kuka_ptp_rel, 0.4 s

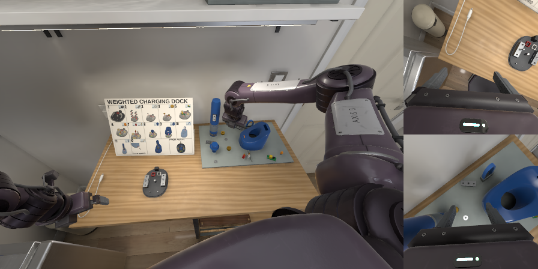R joints 100 51 -125 84 -62 -18 -5, 578 -423 108, 28 -36 -89, -79 -62 0, 71. L joints 114 68 -130 128 -63 -15 145, 412 268 136, 24 0 -97, 0 -100 0, 110. Torso joints 864. Base. Camera 128 -32 673, 61 -26 -75, -40 -92 0

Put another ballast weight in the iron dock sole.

R: PTP_REL {A1 -10.17, A2 -8.64, A3 2.91, A4 -26.08, A5 4.91, A6 6.49, A7 -6.40}
L: PTP_REL {A1 0.03, A2 0.12, A3 -0.03, A4 0.16, A5 -0.02, A6 -0.11, A7 0.02}
